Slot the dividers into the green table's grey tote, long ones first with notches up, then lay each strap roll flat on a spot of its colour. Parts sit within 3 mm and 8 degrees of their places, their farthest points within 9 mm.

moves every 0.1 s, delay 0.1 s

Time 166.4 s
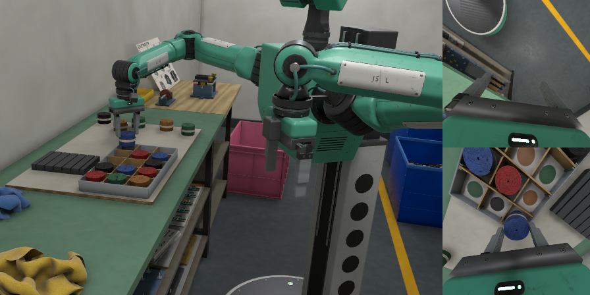C519 R423626622500600501421500439056e468555702 L531582442500600501533501406110e624535430

R501519500
R501516500
R501512501
R501508501
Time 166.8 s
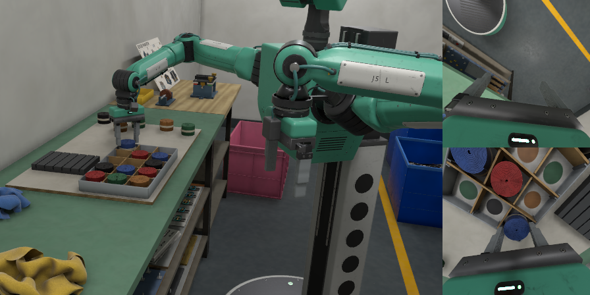C519 R423633622500600501421500439056e467558702 L531582442500600501533501406110e624535430

R500504500e499497499
R500502500
hold
R501500501500501500514
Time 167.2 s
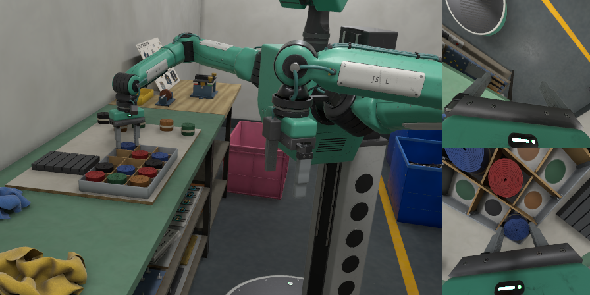C519 R423634622500600501421500439056e467557701 L531582442500600501533501406110e624535430

hold
hold
R501500500
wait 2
R501493501
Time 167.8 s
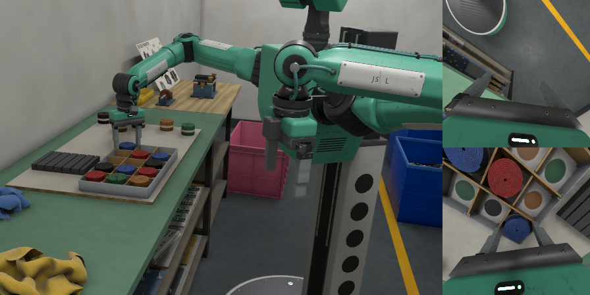C519 R423635622500600501420500440070e467557701 L531582442500600501533501406110e624535430

R502486503
R509480513
R518479526
R526486537
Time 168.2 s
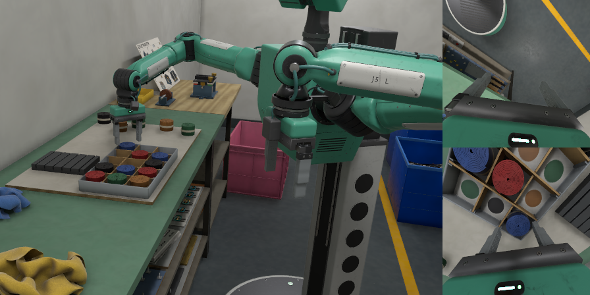C519 R425629626500600501420500440070e472556707 L531582441500600501533501406110e624535430

R529494542
R531499544500499500500
R530499544
R530499545
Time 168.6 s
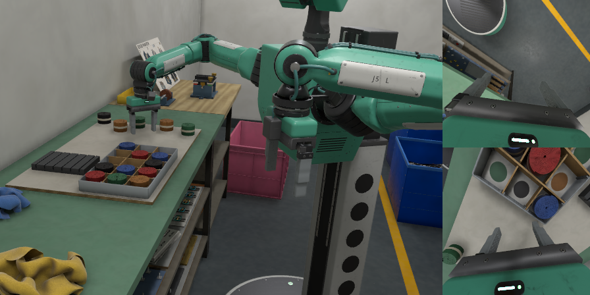C519 R437626643499600500421499439070e492561722 L531582442500600501533501406110e624535430

R530500544
R531500544
R531500544
R531500544
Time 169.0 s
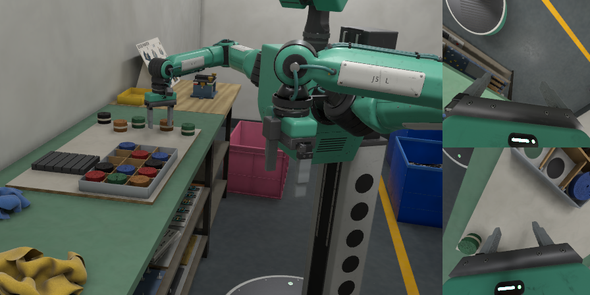C519 R449626662499600500421499439070e516567732 L532582442500600501533501406110e624535430

R531500545e559517508
R530499544e558519504
R529500542
R526502536
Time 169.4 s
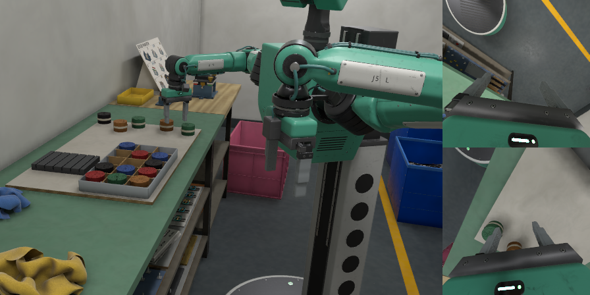C519 R462626681499600500421499439070e542574734 L532582442500600501533501406110e624535430

R521502530
R514504520
R508504511
R503503504
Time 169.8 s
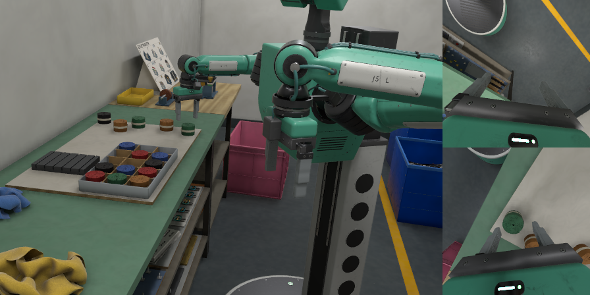C519 R469628693499600501421500439070e553575733 L532582442500600501533501406110e624535430

hold
hold
R501499500
hold
R501503501
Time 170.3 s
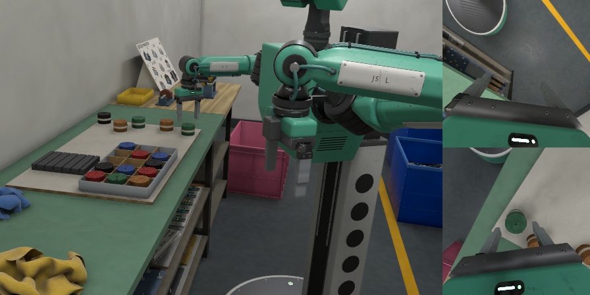C519 R469628693500600501421500439070e554575733 L531582442500600501533501406110e624535430

R501508501500499499500e499504500
R501512501e499503500
R501513500
R501510500
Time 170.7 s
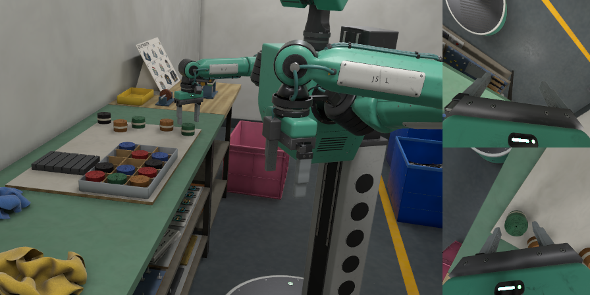C519 R470633693500600501421501439070e553575733 L531582442500600501533501406110e624535430

R501507500
R501504500
hold
R501500501
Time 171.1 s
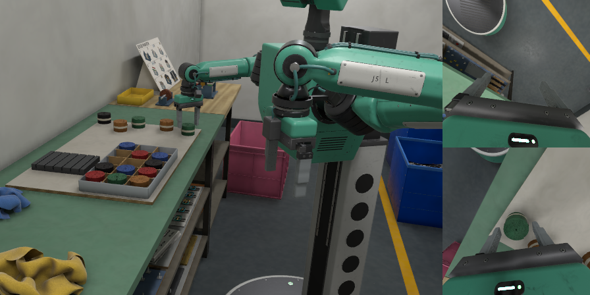C519 R470635693500600501421501439070e553575733 L531582442500600501533501406110e624535430

R501500501500500500460
R501500500500500500460
R501499500500500500460
R500499500500500500490
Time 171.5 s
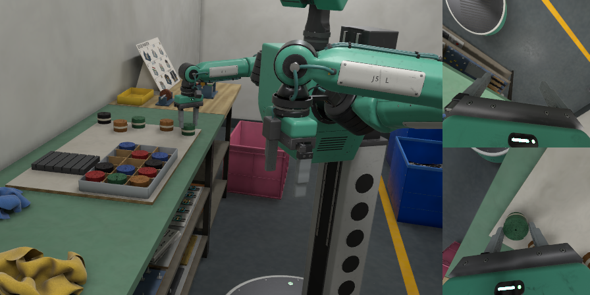C519 R470635693501600501421501439056e553575733 L532582442500600501533501406110e624535430

R501499500500500500490
R501499500500500500490
hold
hold
hold
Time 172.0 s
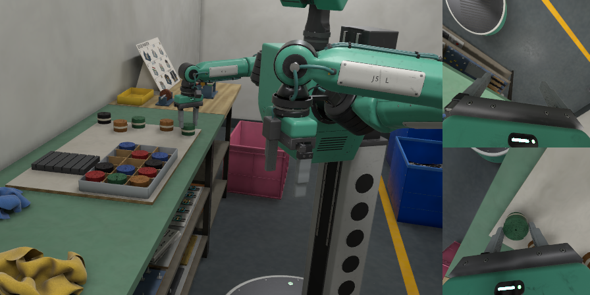C519 R470635693501600501421501439056e553575733 L531582442500600501533501406110e624535430

hold
R501492500
R501483500
R499471496e496504500
R495463488
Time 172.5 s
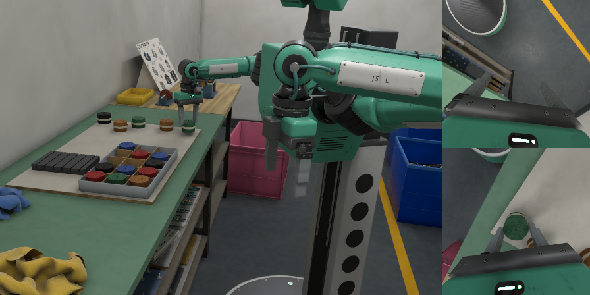C519 R469629693501600501421501439056e553575733 L532582442500600501533501406110e624535430

R487469474
R480481460
R476492453
R475497451
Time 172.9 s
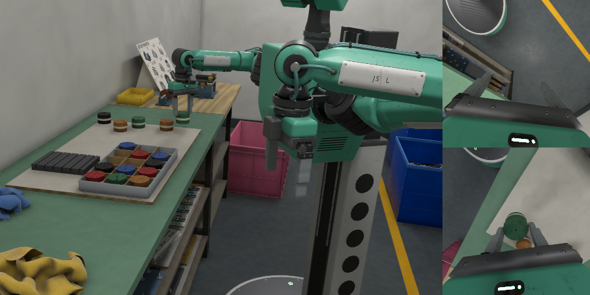C519 R462620678501600501421501439056e534571734 L532582442500600501533501406110e624535430

R476499452
R476499451499501501500
R476499451
R476499452
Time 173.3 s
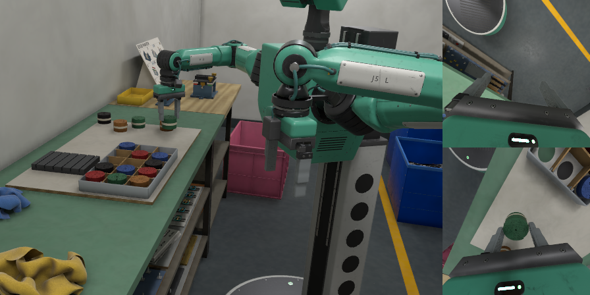C519 R451620657500600501421501439056e509564729 L531582442500600501533501406110e624535430

R476499452
R476499451e445483472
R476498451
R475497452
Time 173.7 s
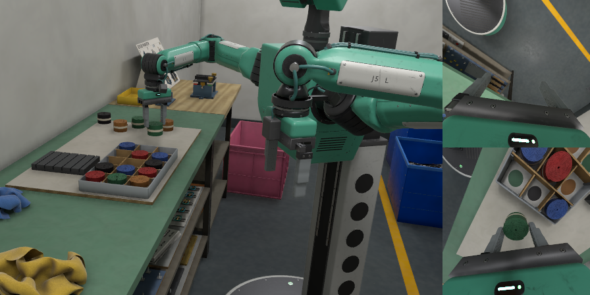C519 R441620636500600501421501439056e485557717 L531582442500600501533501406110e624535430

R476499452
R476499452
R476499452
R476499451
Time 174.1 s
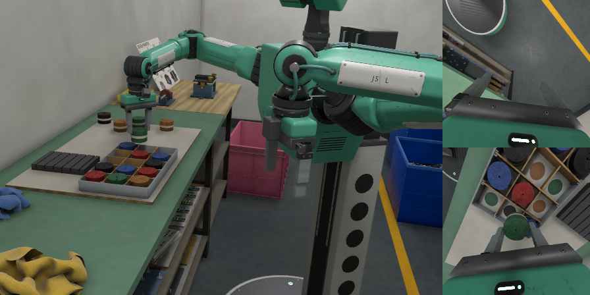C519 R431620615500600501421501439056e466554700 L531582442500600501533501406110e624535430

R476499452e466494455
R477499454499500501500e470494454
R480502460e476497459
R484504468
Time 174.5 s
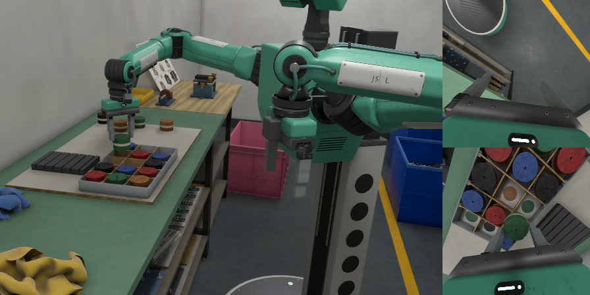C519 R421620595500600501421500439056e453551681 L531582441500600501533501406110e624535430

R490506480
R495506491
R499504498
hold
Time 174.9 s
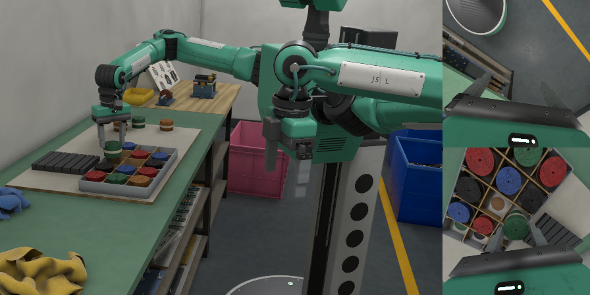C519 R418623588500600500421500439056e450552675 L531582441500600501533501406110e624535430

hold
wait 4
R500503501
R500507502
R500513502
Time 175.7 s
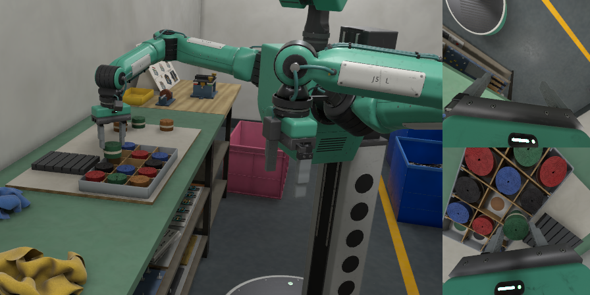C519 R418624589500600500421500439056e450553675 L532582441500600501533501406110e624535430

R500517501
R500518500
R501515501
R501511501
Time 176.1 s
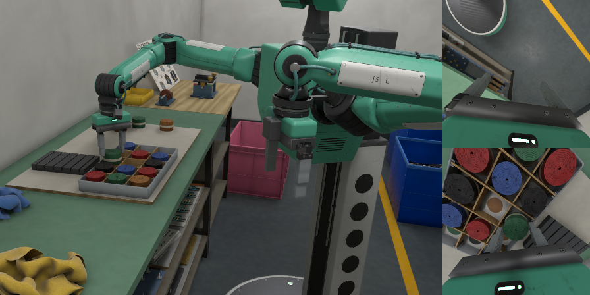C519 R418631589500600500421500439056e449557675 L531582441500600501533501406110e624535430

R501508501
R501505501
R501502501
hold
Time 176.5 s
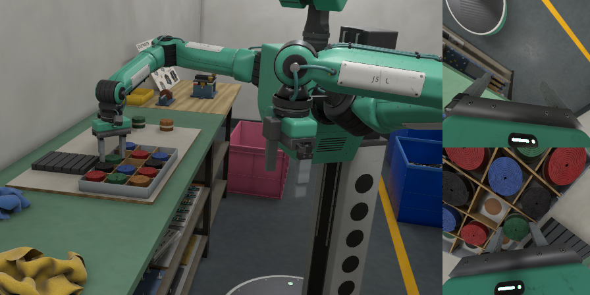C519 R418634589500600500421500439056e449558674 L531582441500600501533501406110e624535430

R500500501500501500514
hold
hold
R501499500
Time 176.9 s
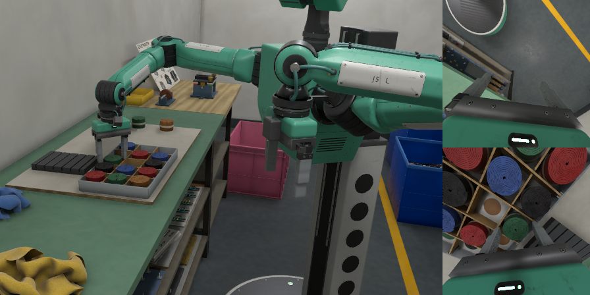C519 R418635589500600500420500440070e449558674 L531582441500600501533501406110e624535430

hold
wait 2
R501492501
R501484505
R498479520
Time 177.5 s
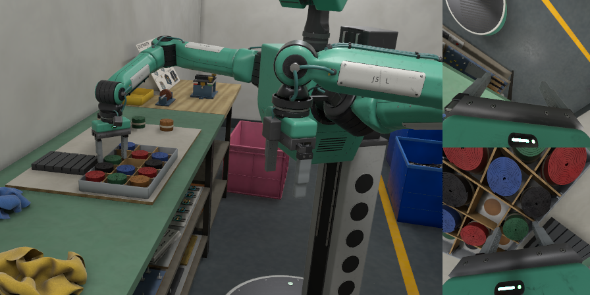C519 R418633589500600500420500440070e450557675 L531582441500600501533501406110e624535430

R495481538e515490528
R493487551500500500500
R493494556
R492499558
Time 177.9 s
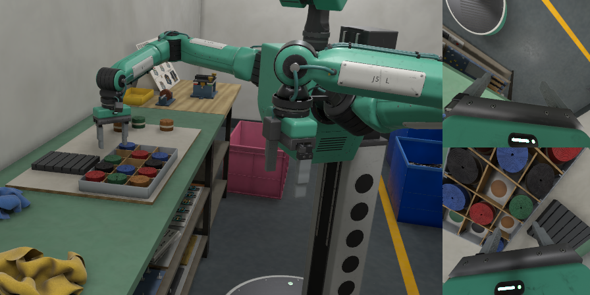C519 R415626605500600500420500440070e458555690 L532582441500600501533501406110e624535430

R492500557
R492500558
R493499558501499500500e526502529
R493499557e525500525
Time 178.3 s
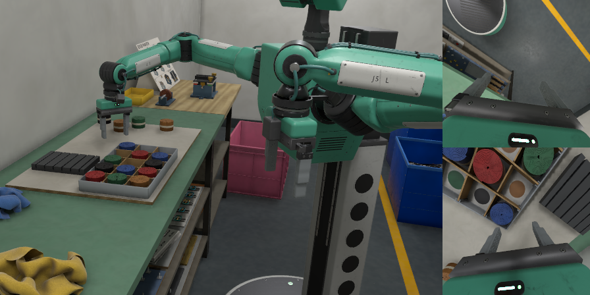C519 R411626630500600500420500440070e469557704 L531582442500600501533501406110e624534430

R492499556
R492500557
R492499558
R493500557
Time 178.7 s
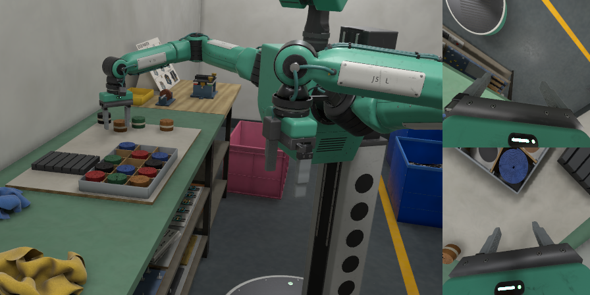C519 R407626654500600501421500439070e480559714 L531582442500600501533501406110e624535430

R493499557
R493499556
R493500555
R493501549
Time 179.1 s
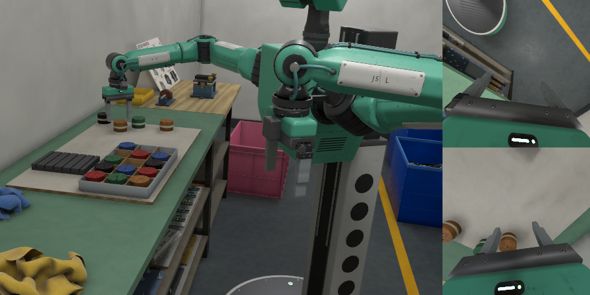C519 R403626678500600501421501439070e487561719 L531582442500600501533501406110e624535430

R495502541e505498502
R497504527
R498504514
R500503506
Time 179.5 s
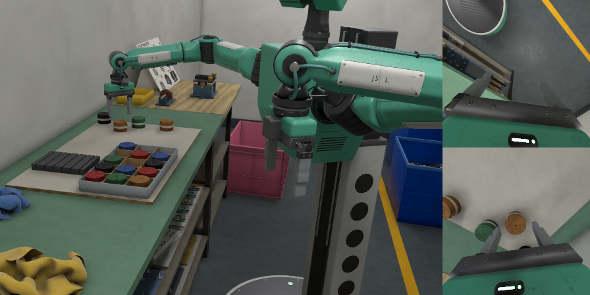C519 R401628693500600501421501439070e489561720 L531582442500600501533501406110e624535430

hold
hold
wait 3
R501499499
R501499498
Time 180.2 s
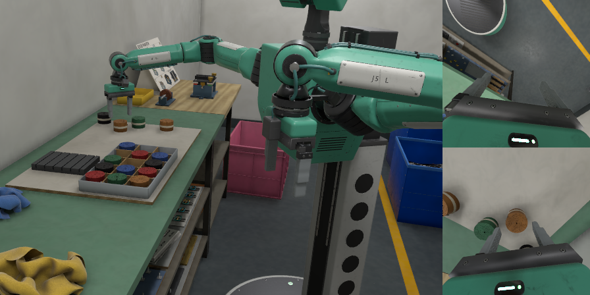C519 R401629694500600501421501439070e489561720 L531582442500600501533501406110e624535430

hold
hold
hold
R501503500
R501507500
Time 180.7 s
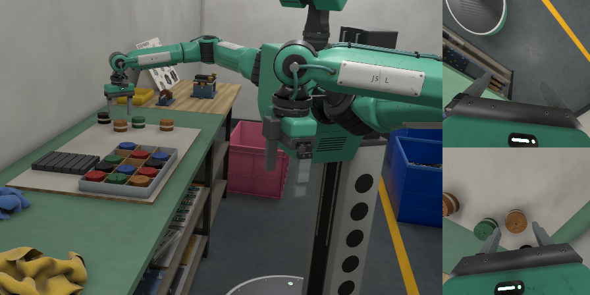C519 R401629693500600501421501439070e489561720 L531582442500600501533501406110e624535430

R501510499
R501511499
R501510500
R501507500
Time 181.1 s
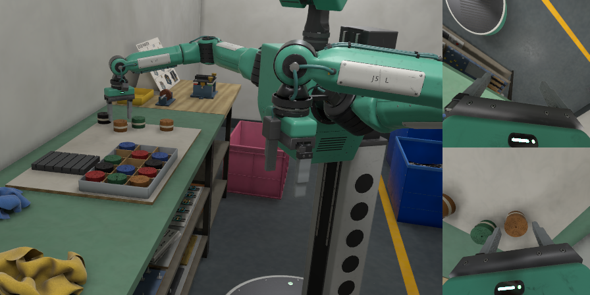C519 R401634693500600501421501439070e488561720 L531582442500600501533501406110e624535430

R501503500
R501501500
hold
hold
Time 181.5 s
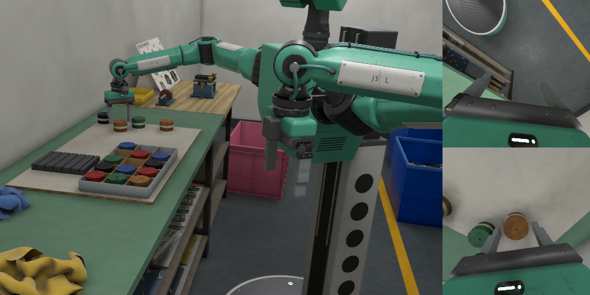C519 R401635693500600501421501439070e488562720 L531582442500600501533501406110e624535430

R501499500500500500460
R501499500500500500460
R501499500500500500460
R501499500500500500490
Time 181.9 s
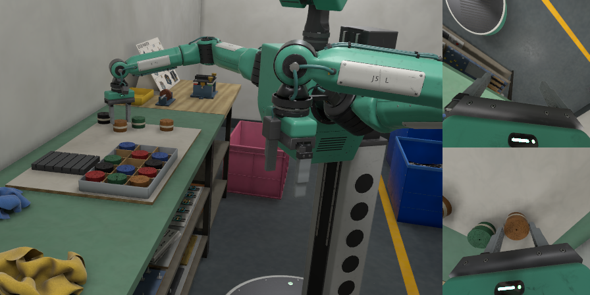C519 R401635693500600501421501439056e488562720 L531582442500600501533501406110e624535430

R501499500500500500490
R501499500500500500490
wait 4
R501492500
R501484499
R502471496
R504462489
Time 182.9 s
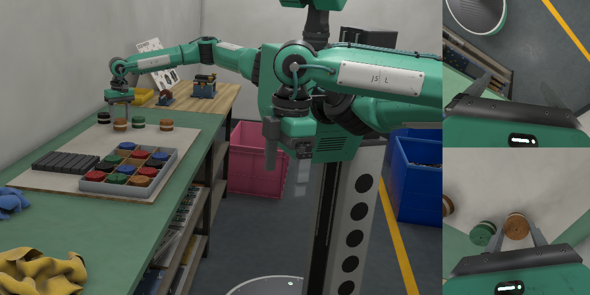C519 R401631693500600501421501439056e489561720 L531582442500600501533501406110e624535430

R509468474
R513479459
R515490451
R516496449
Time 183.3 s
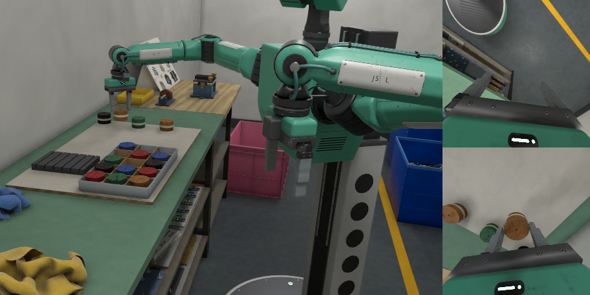C519 R405620680500600502421501439056e488560720 L531582442500600501533501406110e624535430

R517499449e490494493
R516499449
R516498449
R516499450499500499500
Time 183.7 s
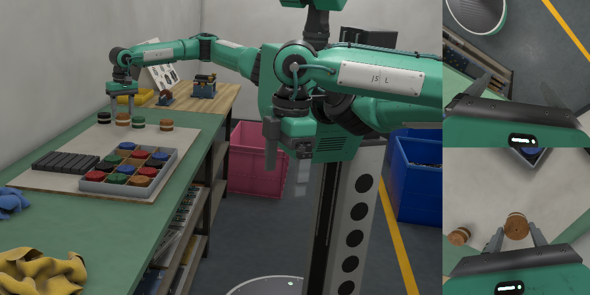C519 R411620658500600502421501439056e483558716 L531582442500600501533501406110e624535430

R516499450
R516499449
R516499449e476493479
R516499450e476492478
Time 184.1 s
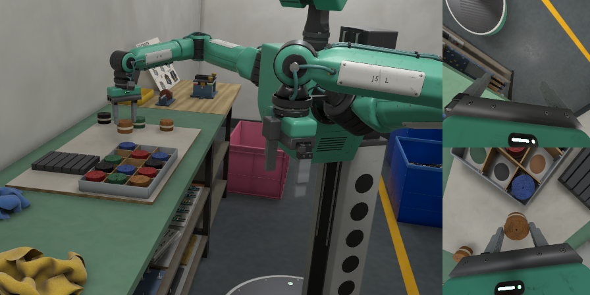C519 R418620637501600501421501439056e474556709 L531582442500600501533501406110e624535430

R516499449e474493474
R516499449e475494474
R516499450e474496470
R516499450e474495467
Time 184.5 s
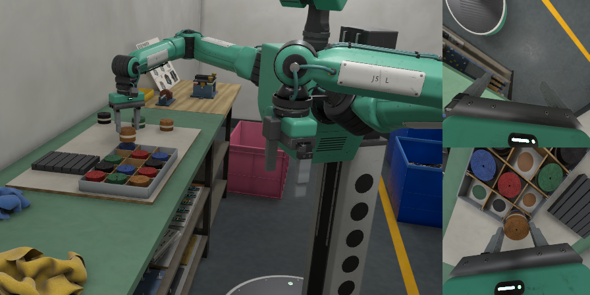C519 R425620615501600501421501439056e463553697 L531582442500600501533501406110e624535430

R516499449499500501500e475493465
R515500452
R514501459
R511503467
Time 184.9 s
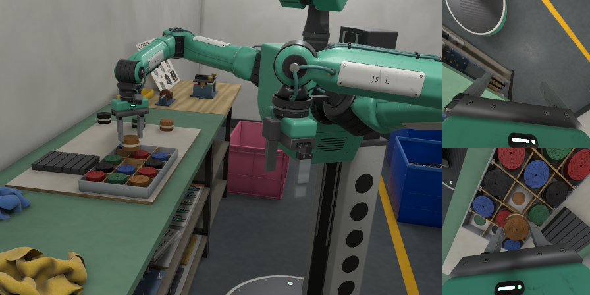C519 R432620594500600500421500439056e454551682 L531582441500600501533501406110e624535430

R507505480
R504506490
R502503497
hold
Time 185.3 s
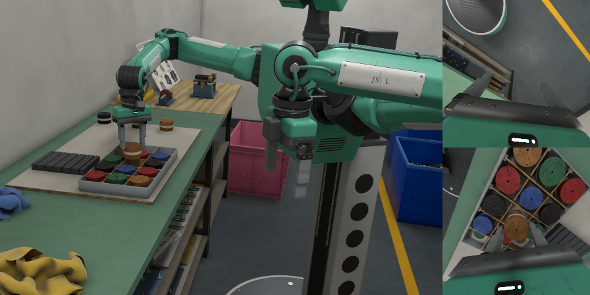C519 R435622586500600500421500439056e451552677 L531582441500600501533501406110e624535430

hold
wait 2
R500500502
R500500503
hold
